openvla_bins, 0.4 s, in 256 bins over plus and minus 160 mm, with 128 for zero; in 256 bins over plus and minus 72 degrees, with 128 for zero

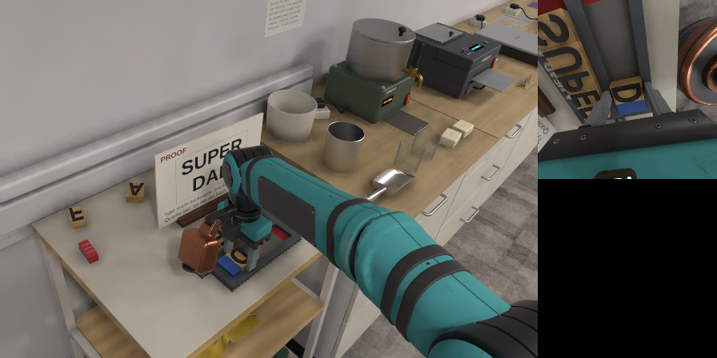R -61 160 975, -12 79 60, 73 48 -49, 58. Camera 759, 11 -78 -61

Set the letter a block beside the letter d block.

129 105 112 128 132 131 134
